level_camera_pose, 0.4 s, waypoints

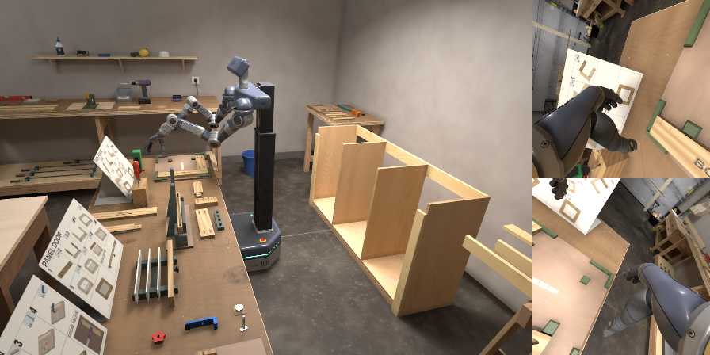R -611 719 2284, 0 100 0, -96 0 -26, 96, tips 15 -12 123, 21 106 124, 4 106 125, -13 107 122, -28 104 102. L -674 758 1948, 1 92 -40, 99 -7 -15, 78, tips 15 0 124, 21 -93 125, 4 -93 125, -13 -93 122, -27 -94 108. Base. Camera 924, 1 42 91, 100 -3 0
R347680821500600500404500474096t500500500i500500500m500500500r500500500l500500500 L331690737501592460599493485078t500500500i500500500m500500500r500500500l500500500 B500500500

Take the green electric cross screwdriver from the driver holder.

L329686718505568427600491499078t500499500l500499500
